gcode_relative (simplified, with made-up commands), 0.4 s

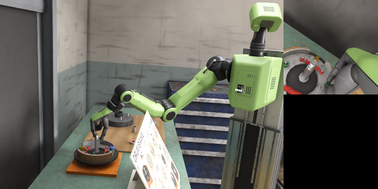R 629 -402 924, 0 5 -100, 68 -73 -4, 1, tips 16 35 125, 16 58 126, 6 44 66, -10 42 59. Base. Camera 1313 487 1380, -71 -67 -22, -70 71 6

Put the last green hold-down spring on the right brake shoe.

G91 G1 X0.2 Y0.0 Z-16.6 A0.9 B0.2 C-1.1 S0.0
